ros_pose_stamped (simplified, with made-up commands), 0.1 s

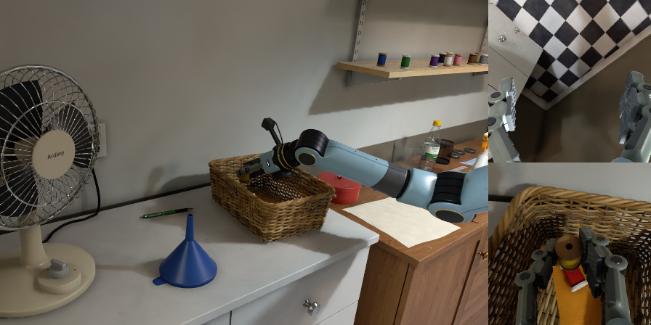R 609 -658 992, 69 -49 -53, -58 -81 0, 22. L 620 240 968, 0 0 -100, 0 100 0, 104. Camera 519 370 1407, 8 -93 -35, -99 -12 8
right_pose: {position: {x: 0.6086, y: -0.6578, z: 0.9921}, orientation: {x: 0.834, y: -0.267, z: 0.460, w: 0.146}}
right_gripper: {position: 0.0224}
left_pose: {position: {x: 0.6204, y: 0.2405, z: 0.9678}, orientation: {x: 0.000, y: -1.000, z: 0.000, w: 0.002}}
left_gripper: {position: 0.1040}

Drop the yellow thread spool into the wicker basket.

right_pose: {position: {x: 0.6111, y: -0.6587, z: 0.9875}, orientation: {x: 0.833, y: -0.267, z: 0.461, w: 0.147}}
right_gripper: {position: 0.0144}
left_pose: {position: {x: 0.6206, y: 0.2413, z: 0.9683}, orientation: {x: 0.000, y: -1.000, z: 0.000, w: 0.002}}
